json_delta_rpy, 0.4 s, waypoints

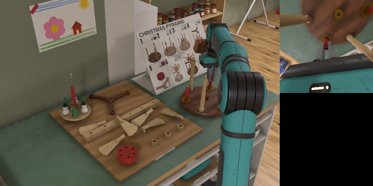R 387 -667 78, 0 0 -100, 69 72 0, 12. Camera -6 620 848, 43 -72 -55, -86 -52 0

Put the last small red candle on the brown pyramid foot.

{"arm": {"position": {"x": 0.6, "y": -0.4, "z": -0.4}, "rotation": {"roll": 0.0, "pitch": 0.1, "yaw": 0.0}, "grip": 0.28}}
